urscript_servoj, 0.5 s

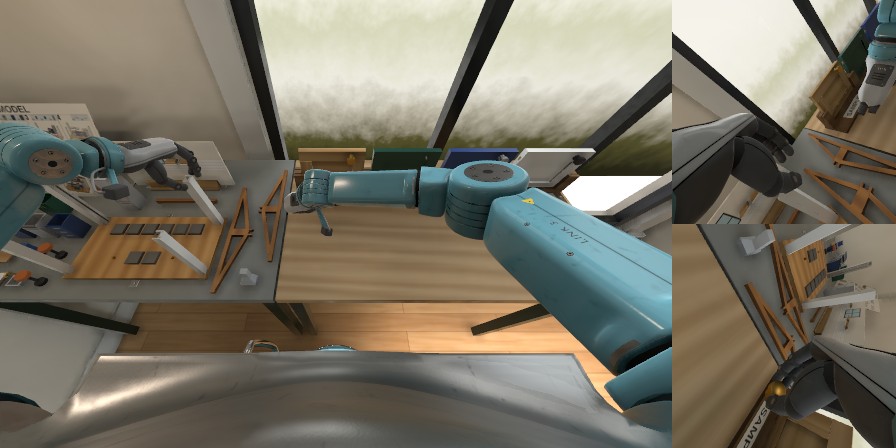R joints 74 0 -101 70 42 -47 -4, 529 80 102, 51 -28 -82, 16 96 -23, 19, tips 16 27 125, 24 61 126, 7 62 126. L joints 20 64 -10 115 64 -58 6, 489 340 263, 19 -8 -98, -91 37 -21, 25, tips 15 -27 125, 24 -66 126, 6 -66 125. Torso joints 387. Base. Head 0 56. Camera 114 0 631, 56 0 -83, 0 -100 0
servoj([1.2942, 0.0058, -1.7579, 1.2299, 0.7354, -0.8234, -0.0716]) # right
rq_move(204) # right
set_thumb([0.016, 0.027, 0.125]) # right
set_index([0.024, 0.061, 0.126]) # right
set_middle([0.007, 0.062, 0.126]) # right
servoj([0.3501, 1.1135, -0.1766, 2.0017, 1.1236, -1.0104, 0.1097]) # left
rq_move(189) # left
set_thumb([0.015, -0.027, 0.125]) # left
set_index([0.024, -0.066, 0.126]) # left
set_middle([0.006, -0.066, 0.125]) # left
set_torso([0.387])
set_base([0.000, 0.000, 0.0000])
set_head([-0.0003, 0.9782])

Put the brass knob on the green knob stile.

servoj([1.4418, 0.0007, -2.0174, 1.4482, 0.4991, -0.9978, -0.2893]) # right
rq_move(243) # right
set_thumb([0.017, 0.037, 0.122]) # right
set_index([0.023, 0.053, 0.124]) # right
set_middle([0.007, 0.059, 0.124]) # right
servoj([0.3491, 1.1135, -0.1764, 2.0012, 1.1236, -1.0096, 0.1091]) # left
rq_move(188) # left
